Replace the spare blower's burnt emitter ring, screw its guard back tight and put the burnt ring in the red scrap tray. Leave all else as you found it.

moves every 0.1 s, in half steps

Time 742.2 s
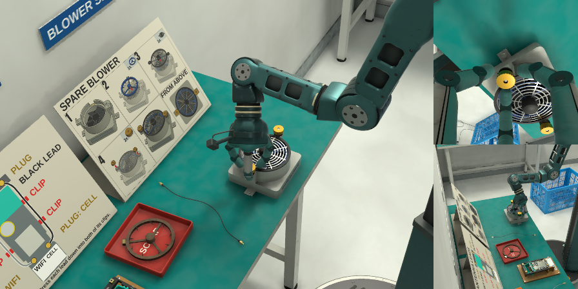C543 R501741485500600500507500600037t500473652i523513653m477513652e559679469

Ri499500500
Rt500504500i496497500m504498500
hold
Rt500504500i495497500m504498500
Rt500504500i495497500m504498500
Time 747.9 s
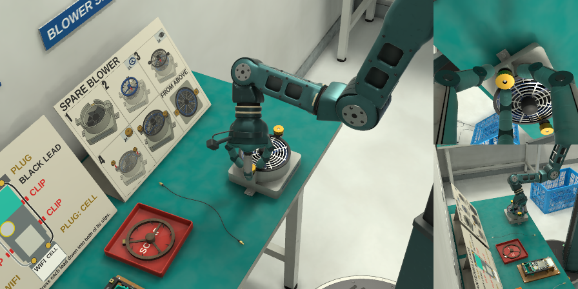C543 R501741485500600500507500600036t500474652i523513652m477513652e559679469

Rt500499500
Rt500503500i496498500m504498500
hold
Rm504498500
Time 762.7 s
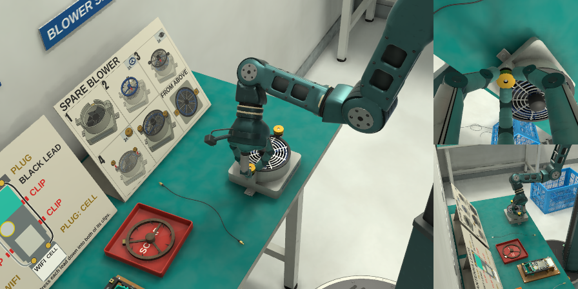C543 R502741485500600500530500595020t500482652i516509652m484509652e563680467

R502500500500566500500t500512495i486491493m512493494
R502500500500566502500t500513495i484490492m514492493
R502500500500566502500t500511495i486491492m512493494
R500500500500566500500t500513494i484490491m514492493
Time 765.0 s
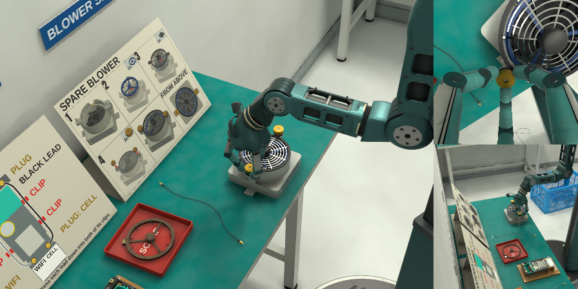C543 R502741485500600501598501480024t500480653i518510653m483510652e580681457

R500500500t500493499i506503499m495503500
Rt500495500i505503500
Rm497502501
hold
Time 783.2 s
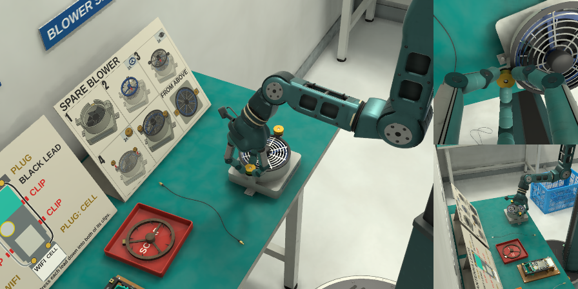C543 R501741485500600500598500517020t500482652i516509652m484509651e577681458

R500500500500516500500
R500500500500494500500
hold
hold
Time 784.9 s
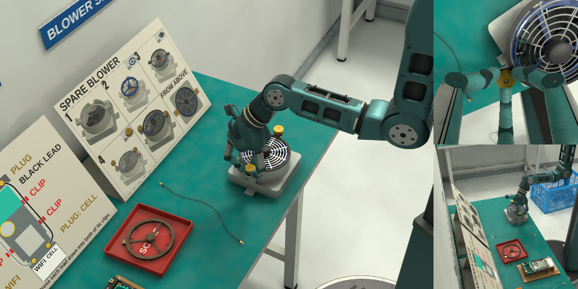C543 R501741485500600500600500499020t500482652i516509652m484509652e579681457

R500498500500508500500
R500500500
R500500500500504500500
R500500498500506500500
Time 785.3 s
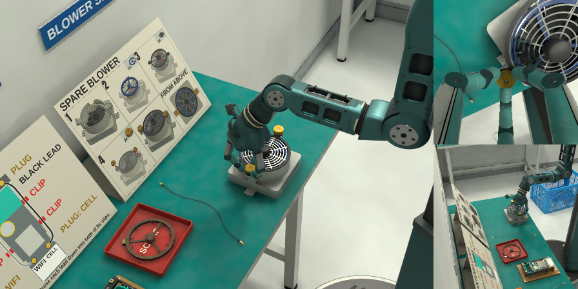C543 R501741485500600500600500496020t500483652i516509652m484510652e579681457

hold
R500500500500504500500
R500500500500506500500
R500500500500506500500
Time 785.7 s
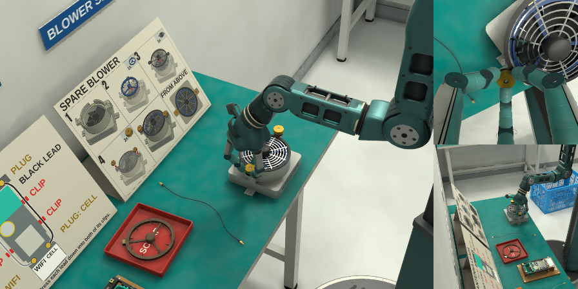C543 R501741485500600500600500493020t500483652i516509652m484510652e579681457

R500498500500504500500
R500500500500504500500
R500500500500506500500
R500498500500506500500
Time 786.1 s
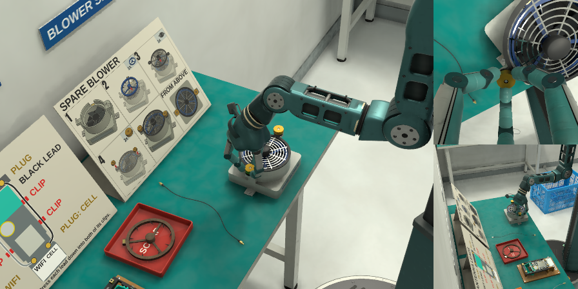C543 R501741485500600500599500490020t500483652i516509652m483510652e580681457

R500500500500506500500
hold
R500500500500506500500
hold
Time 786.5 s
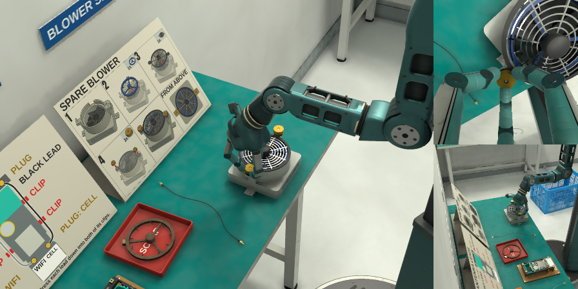C543 R501741485500600500599500487020t500483652i516509652m483510652e580681457

R500500498500506500500
R500500498500508500500
R500500498500512500500
R500500500500510500500
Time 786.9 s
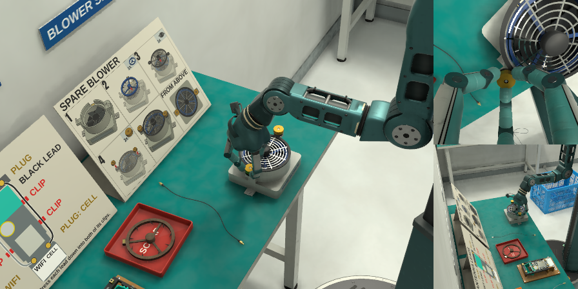C543 R501741485500600500598500481020t500483652i516509652m484510652e580681457

R500500500500508500500
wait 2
Rt500508496i487493493m512494494
Rt500503499i496497498m504498498
Rt500499500i501500500m499500500
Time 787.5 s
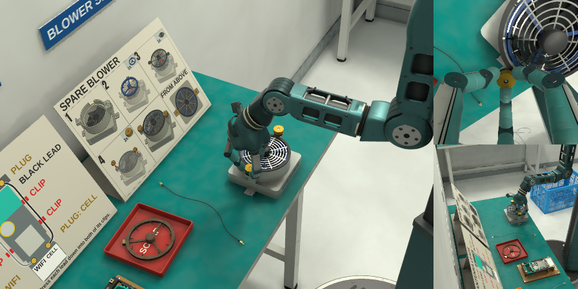C543 R501741485500600500598500479021t500482652i516509652m483510652e580681457

Rt500499500m499501500
Rt500498500i501501500m499501500
Rt500498500i502501500m498501500
Rt500494500i505503500m495503500
Ri505503500
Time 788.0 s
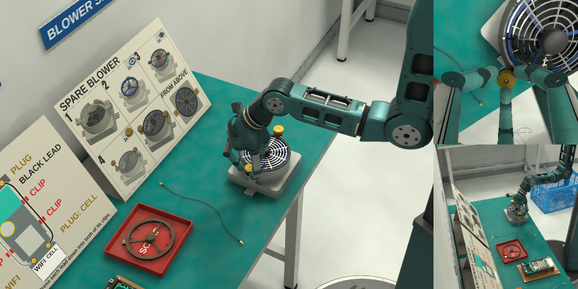C543 R501741485500600500598500479029t500478652i519511653m480512652e580681457

Rt500496500m497502500
hold
Rt500499500
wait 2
R500490498
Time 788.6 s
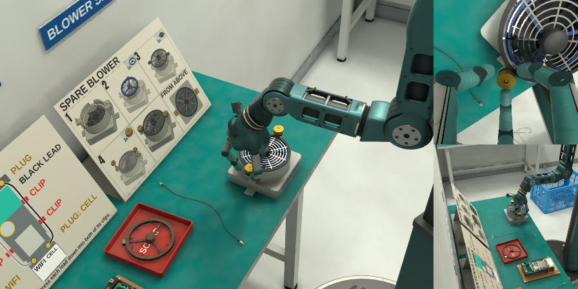C543 R501741485500600500598500479037t500474652i523513653m477513652e580681457

R500480498500496500500
R500470500500494500500
R500466500500494500500
R500468500500494500500
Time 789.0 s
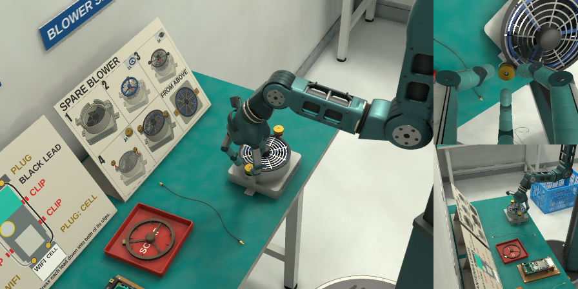C543 R501736485500600500598500482037t500474652i523513653m477513652e580681457

R502476500498494500500
hold
R500496502
hold
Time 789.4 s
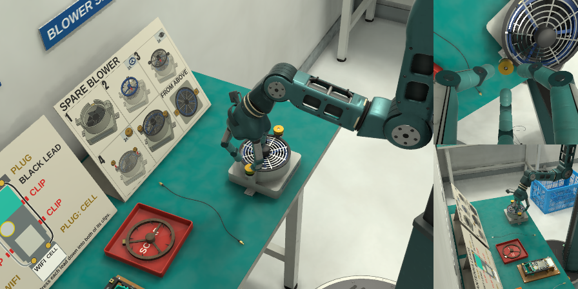C543 R502732485500600500599500485037t500474652i523513653m477513652e580681457

hold
R500496500500498500500t500497500i503502500m497502500
R498490500500496500500t500491500i508504500m492504500
R496482500500492500500t500486500i512507500m488507500
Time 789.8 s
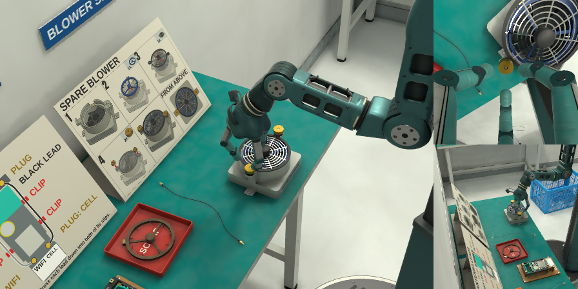C543 R501731485500600500599500486044t500470652i526515653m474515652e579681457

R494478498500488500500t500483500i514508500m486508500
R494478498500488500500t500483500i515509500m485509500
R494478498500488500500t500483500i516509500m484509500
R494476498500490500500t500483500i516509500m484509500
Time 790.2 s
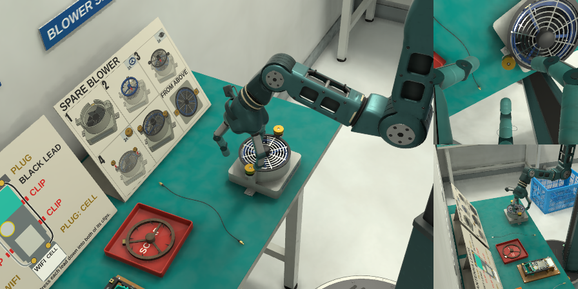C543 R500727485499600500600501495085t500448652i544525653m456525652e578681458

R494478498500490500500t500483500i516509499m484509500
R494478498500488500500t500483500i516509499m484509500
R492478498500488498500t500482500i516509500m484509500
R490478498500490498500t500486501i515508500m486508500
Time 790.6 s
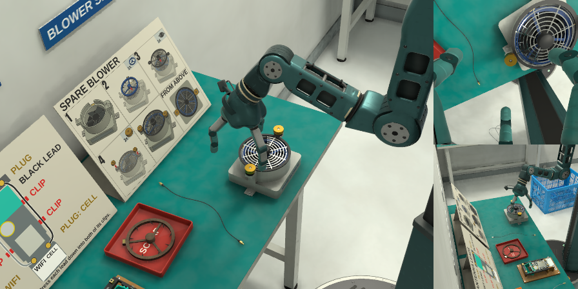C543 R499722484500600500600500503132t500425653i564537653m436537653e575681459

R488480496500490500500t500490500
R488482496500488500500
R488482496500488500500
R488482496500490500500
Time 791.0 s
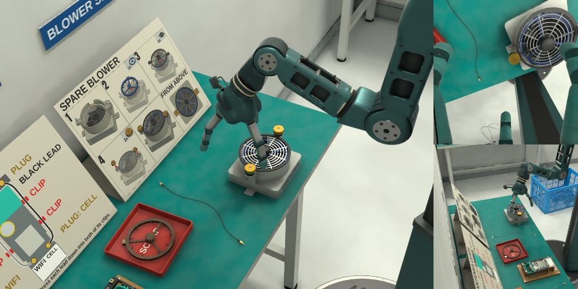C543 R496718483500600500599500511148t500415653i573542653m427542653e571681461

R488482496500490500500
R484484494500492500500
R482484494498492500500
R484486494498492500500
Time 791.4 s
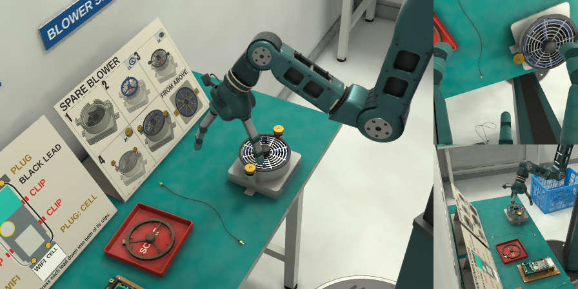C543 R493714482500600500598500518148t500415653i573542653m427542653e567681462

R484486496500492500500
R482486494500492500500
R482486494500492500500
R482486494500492500500
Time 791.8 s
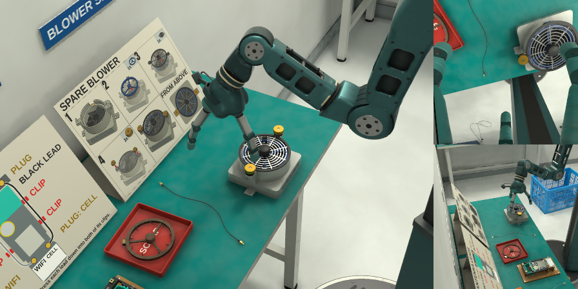C543 R489711481500600500597500524148t500415653i573542653m427542653e563680464

R482488494500492500500
R482488494500494500500
R482490492500494500500
R480490492500494500500
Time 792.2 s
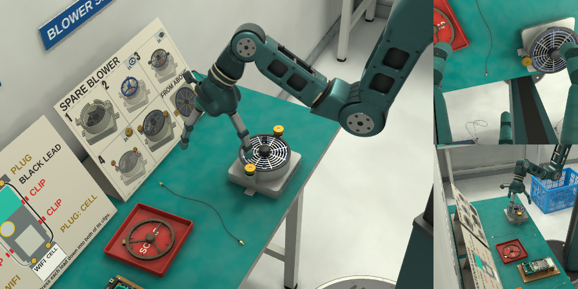C543 R485709480500600500596500529148t500415653i573542653m427542653e559679465

R480492492500494500500
R480492492500494500500
R480492492
R484494494500496500500
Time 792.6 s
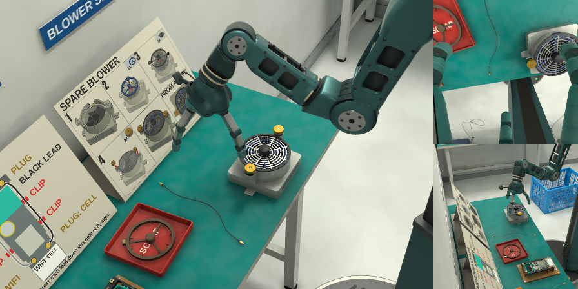C543 R481707478500600500595500532148t500415653i573542653m427542653e554678465

R488494498
hold
hold
hold
hold
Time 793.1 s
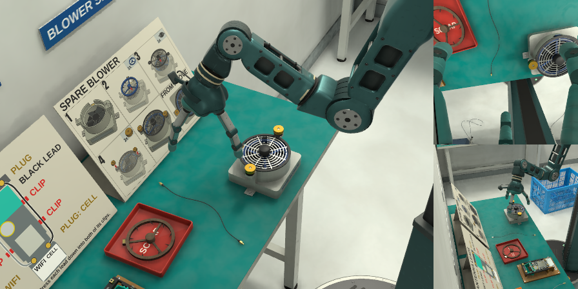C543 R480706478500600500594500534148t500415653i573542653m427542653e553678466

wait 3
R500500498
hold
R500500500
hold
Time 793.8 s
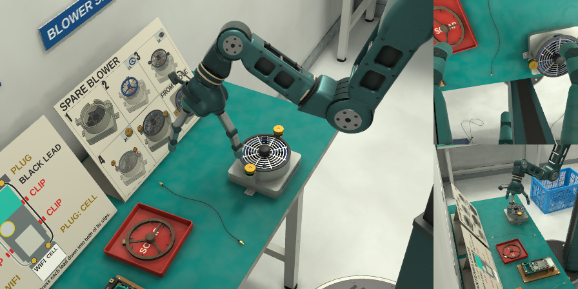C543 R480706477500600500594500534148t500415653i573542653m427542653e553678466

hold
hold
hold
hold
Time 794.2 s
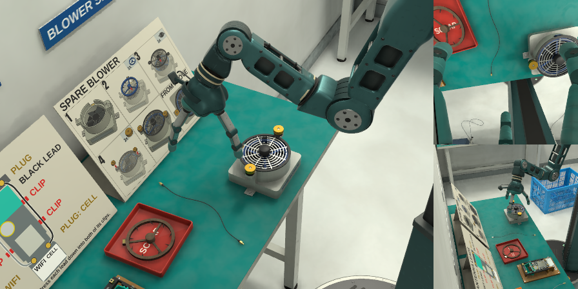C543 R480706477500600500594500534148t500415653i573542653m427542653e553678466

done
